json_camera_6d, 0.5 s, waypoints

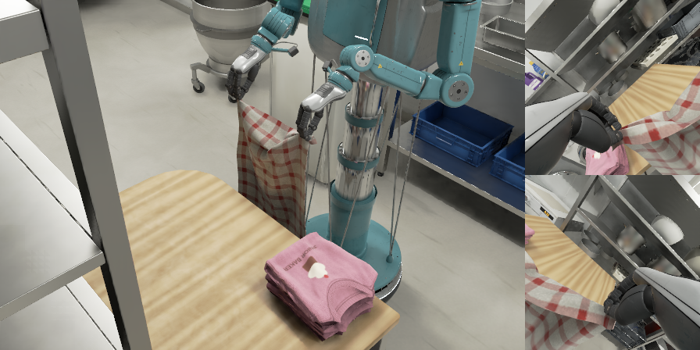R -62 -227 1528, -17 85 49, -75 22 -63, 0, tips 15 46 122, 20 54 124, 4 55 124. L 115 -105 1374, -17 85 49, 72 -23 65, 0, tips 16 -42 123, 22 -57 125, 4 -56 125. Base. Camera 1848, 0 -78 -62
{"right": {"position": [-0.062, -0.227, 1.528], "rotation": [0.645, 0.476, -0.598, -0.745, 0.218, -0.630], "gripper": 0.000, "thumb": [0.015, 0.046, 0.122], "index": [0.020, 0.054, 0.124], "middle": [0.004, 0.055, 0.124]}, "left": {"position": [0.115, -0.105, 1.374], "rotation": [-0.669, -0.464, 0.580, 0.724, -0.232, 0.650], "gripper": 0.000, "thumb": [0.016, -0.042, 0.123], "index": [0.022, -0.057, 0.125], "middle": [0.004, -0.056, 0.125]}, "base": [0.000, 0.000, 0.000]}

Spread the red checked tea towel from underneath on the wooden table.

{"right": {"position": [-0.070, -0.275, 1.490], "rotation": [0.661, 0.469, -0.586, -0.713, 0.149, -0.685], "gripper": 0.000, "thumb": [0.018, 0.064, 0.113], "index": [0.020, 0.040, 0.119], "middle": [0.005, 0.048, 0.121]}, "left": {"position": [0.114, -0.148, 1.330], "rotation": [-0.669, -0.462, 0.582, 0.708, -0.156, 0.689], "gripper": 0.000, "thumb": [0.018, -0.064, 0.112], "index": [0.020, -0.042, 0.118], "middle": [0.004, -0.051, 0.121]}, "base": [0.000, 0.000, 0.000]}
